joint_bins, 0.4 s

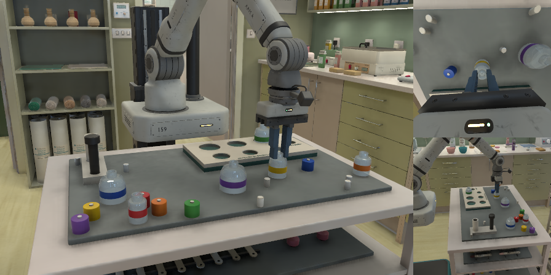R joints -13 38 95 -1 47 11, 618 124 70, -1 -1 -100, 4 -100 1, 20. Torso joints 520. Base. Camera 1320 -330 351, -89 35 -29, 36 93 1

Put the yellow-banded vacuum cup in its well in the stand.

134 104 152 128 127 122 36 128 128 128 128
